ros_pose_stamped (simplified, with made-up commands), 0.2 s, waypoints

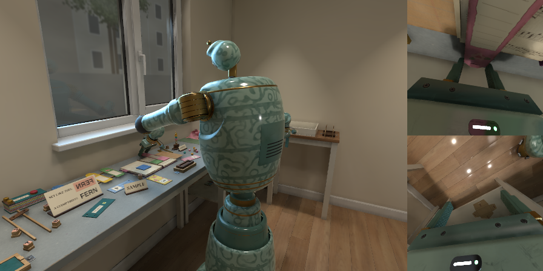R 165 -676 792, 0 0 -100, 0 100 0, 110. L 695 149 804, 58 18 -80, -31 95 0, 49. Base. Camera -590 801 1268, 71 -66 -24, -68 -74 0
right_pose: {position: {x: 0.1655, y: -0.6759, z: 0.7919}, orientation: {x: 0.001, y: -1.000, z: -0.001, w: 0.001}}
right_gripper: {position: 0.1100}
left_pose: {position: {x: 0.6952, y: 0.1493, z: 0.8040}, orientation: {x: -0.147, y: 0.936, z: 0.048, w: 0.316}}
left_gripper: {position: 0.0494}
base: {forward: 0.0000, left: 0.0000, turn_left: 0.000}

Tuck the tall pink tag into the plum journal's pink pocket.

right_pose: {position: {x: 0.1653, y: -0.6757, z: 0.7921}, orientation: {x: 0.001, y: -1.000, z: -0.001, w: 0.000}}
left_pose: {position: {x: 0.6755, y: 0.1434, z: 0.8016}, orientation: {x: -0.148, y: 0.940, z: 0.046, w: 0.302}}
left_gripper: {position: 0.0470}
base: {forward: 0.0000, left: -0.0001, turn_left: 0.000}
